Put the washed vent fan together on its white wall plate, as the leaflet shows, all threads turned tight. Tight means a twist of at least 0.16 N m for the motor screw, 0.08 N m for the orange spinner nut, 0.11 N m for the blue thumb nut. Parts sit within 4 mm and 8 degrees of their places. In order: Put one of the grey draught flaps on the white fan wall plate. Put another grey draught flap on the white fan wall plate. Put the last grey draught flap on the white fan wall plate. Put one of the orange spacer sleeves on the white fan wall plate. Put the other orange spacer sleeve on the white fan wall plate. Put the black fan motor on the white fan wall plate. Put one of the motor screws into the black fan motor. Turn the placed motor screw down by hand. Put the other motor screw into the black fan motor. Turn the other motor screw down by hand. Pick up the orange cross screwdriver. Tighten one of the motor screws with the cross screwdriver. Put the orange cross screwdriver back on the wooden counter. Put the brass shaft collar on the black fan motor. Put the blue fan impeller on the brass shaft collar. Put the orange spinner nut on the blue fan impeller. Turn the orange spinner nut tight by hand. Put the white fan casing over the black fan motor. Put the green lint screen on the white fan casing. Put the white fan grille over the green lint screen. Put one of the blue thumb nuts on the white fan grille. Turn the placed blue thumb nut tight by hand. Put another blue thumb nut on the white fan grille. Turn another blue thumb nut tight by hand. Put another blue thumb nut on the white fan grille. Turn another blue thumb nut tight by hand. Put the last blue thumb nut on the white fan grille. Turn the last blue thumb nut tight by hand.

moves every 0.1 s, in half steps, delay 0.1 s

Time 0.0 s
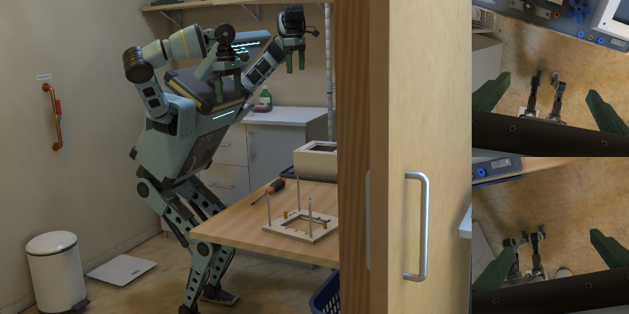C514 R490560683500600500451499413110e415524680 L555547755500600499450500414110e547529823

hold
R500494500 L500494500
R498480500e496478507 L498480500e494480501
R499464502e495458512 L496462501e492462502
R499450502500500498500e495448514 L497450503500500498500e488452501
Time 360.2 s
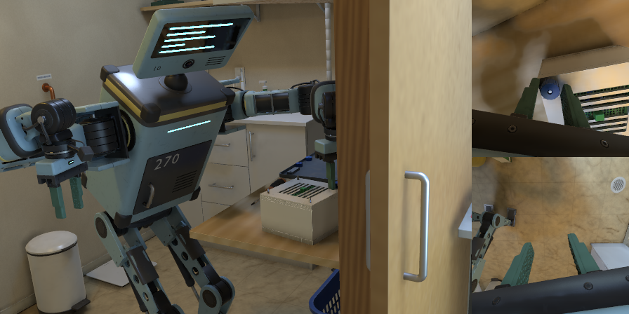C514 R400592514500600500466500406051e333565539 L559605565500600500410500455032e556557642

L500498500500394498500
L500500500500396498500
L500500500500396500500
L500500500500394500500
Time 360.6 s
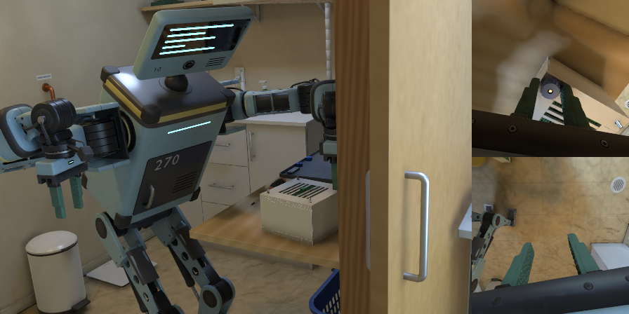C514 R400592514500600500466500406051e333565539 L559604565500600500475500403032e556557642

L500500500500400500468
L500500500500436498500
hold
L500500500500496500500
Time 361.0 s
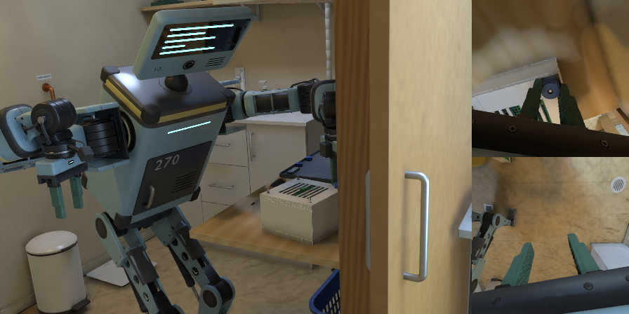C514 R400592514500600500466500406051e333565539 L559604565500600500532500405023e556556642

hold
L500502500
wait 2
L500502500500524500500e500496498
L500502500500542500500
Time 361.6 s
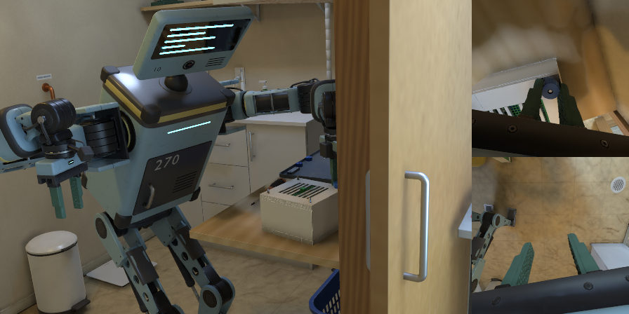C514 R400592514500600500466500406051e333565539 L559604565500600500531500405022e556556642

L500502500500534500500
hold
hold
L500502500500504502510
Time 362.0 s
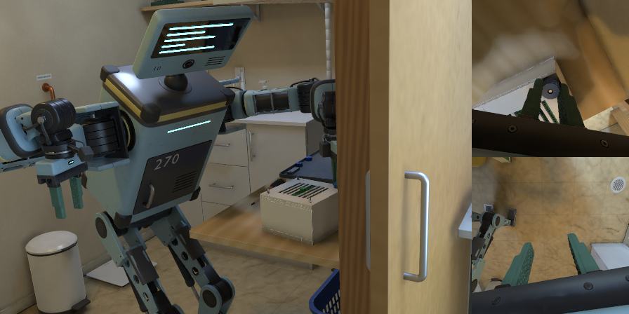C514 R400592514500600500466500406051e333565539 L559604565501600500514500401022e556556642

hold
hold
hold
L500500500
hold
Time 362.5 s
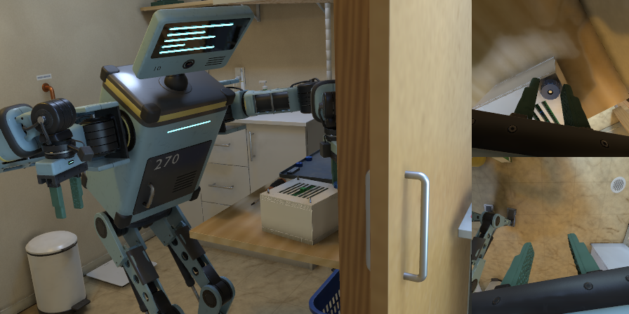C514 R400592514500600500466500406051e333565539 L559605565500600500512500401032e556556642

hold
L500484500
L495468503
L471454518
L445454535
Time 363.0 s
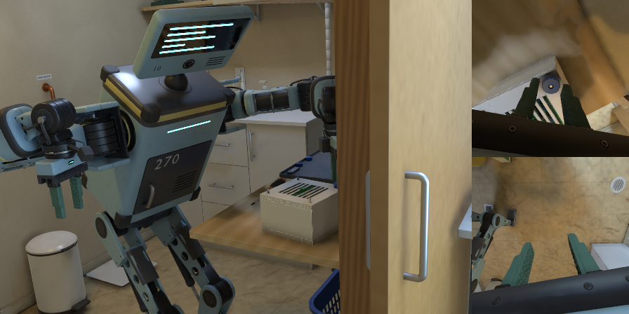C514 R400592514500600500466500406051e333565539 L558600566500600500512500401032e556555642

L420468551
L405488564
L406502576500502500500e522494552
L415508588500506500500e521494557
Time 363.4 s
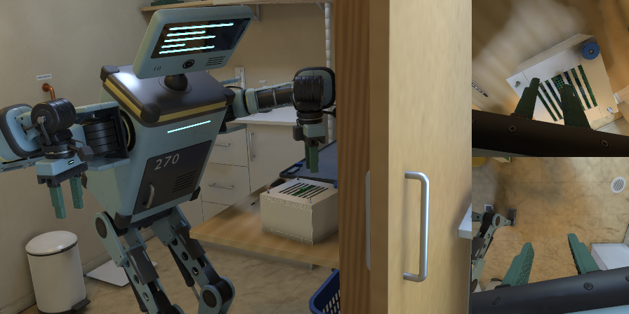C514 R400592514500600500466500406051e333565539 L541595577500600500512499401032e560551650

L450514604502508501500e526502576
L486520615503510503500
L523518614500512502500
L551522609500514502500
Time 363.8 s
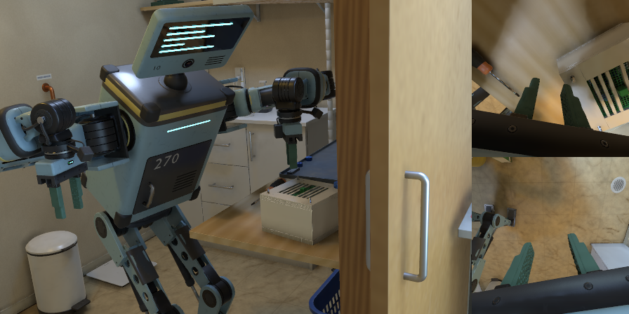C514 R400592514500600500466500406051e333564539 L533598599501600499505499400032e565552666

L568522602502516501500
L577520598502516501500e498520622
L578518596500518502500e487516619
L578518596500518500500e478518615
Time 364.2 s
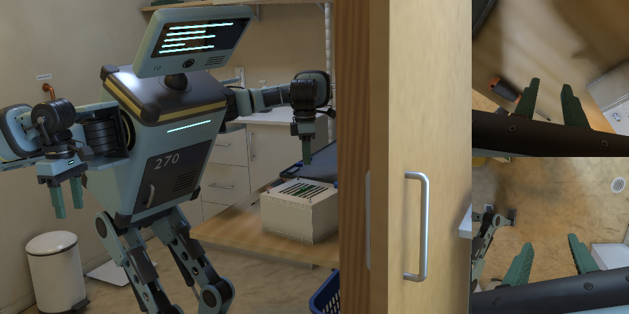C514 R400592514500600500466500406051e333564539 L548602621500600499494499400032e567557692

L580520595502518500500
L580520595502518500500
L578520596502516500500
L578520594500516500500
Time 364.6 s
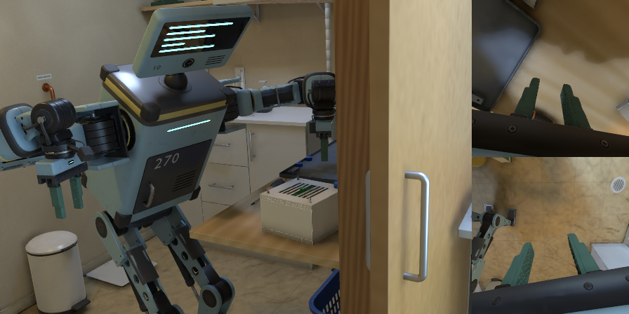C514 R400592514500600500466500406051e333564539 L567607644500600500479500402032e559562720

L580522593500516500500
L580522593500516500500
L578524594500516500500
L577526592501514498500
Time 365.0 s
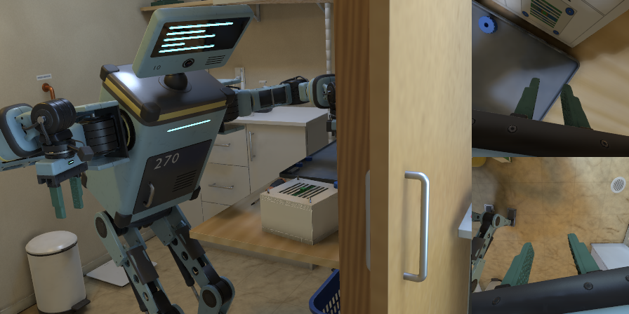C514 R400592514500600500466500406051e333564539 L584612664499600499468499405032e551564734

L574530588501512498500
L566530580500510500500
L554532565
L538534544
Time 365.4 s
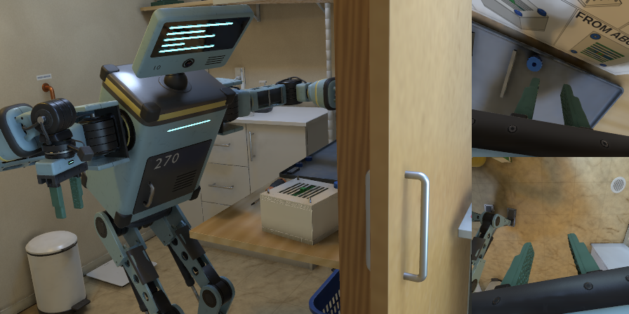C514 R400592514500600500466500406051e333564539 L597617679499600499461499408032e547565738

L520522522
L506508507
hold
hold
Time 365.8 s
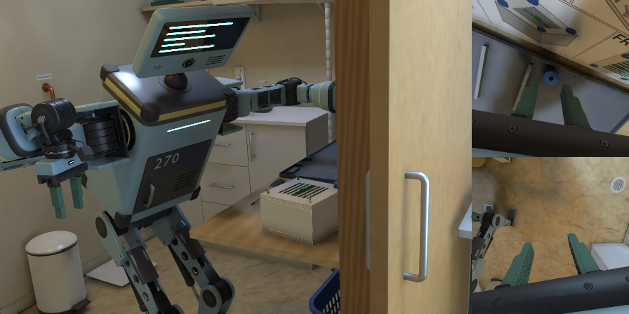C514 R400592514500600500466500406051e333564539 L601621684500600500461500408032e546565739

hold
L500498500500502500500
L500498498
L500498498
hold
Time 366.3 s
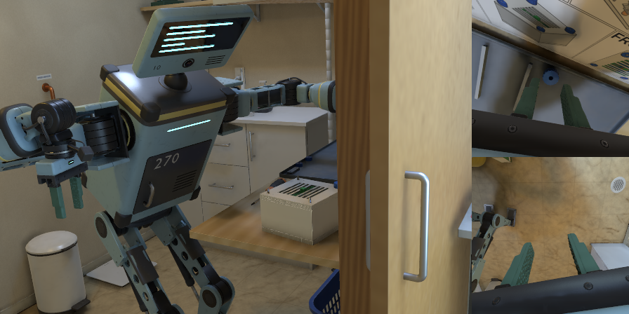C514 R400592514500600500466500406051e333564539 L601621684500600500461500408032e546565739

hold
L500516500
L500532500
L500540502
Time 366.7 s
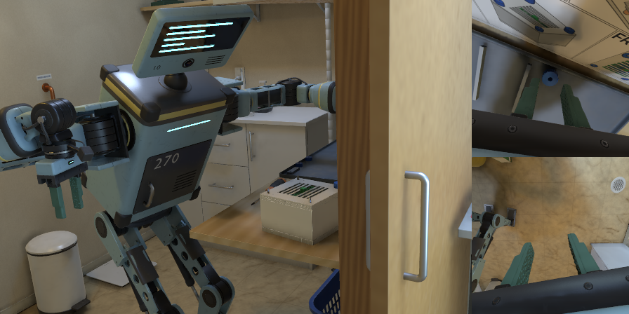C514 R400592514500600500466500406051e333564539 L601623683500600500460500408032e547565739

L500534502
L498520500
hold
hold
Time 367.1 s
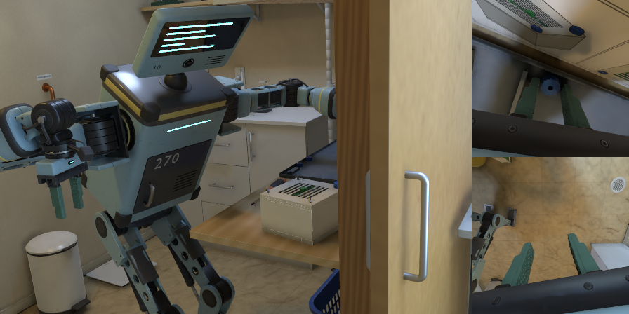C514 R400592514500600500466500406051e333564539 L600629683500600500460500408032e547566739

L500498502500500500468
hold
hold
hold
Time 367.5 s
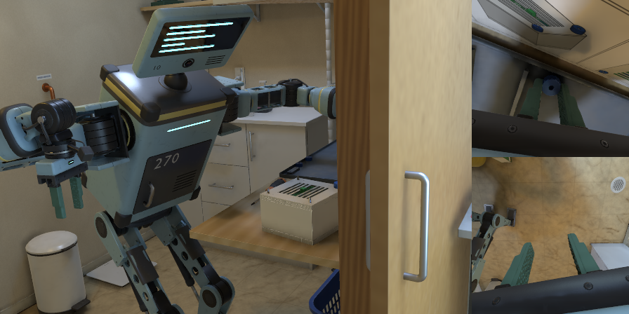C514 R400592514500600500466500406051e333564539 L600629684500600500460500408024e547566739

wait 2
L500492498
L497482495500496500500
L480466470500478500500
L463454443500454500500
L453452427502434500500
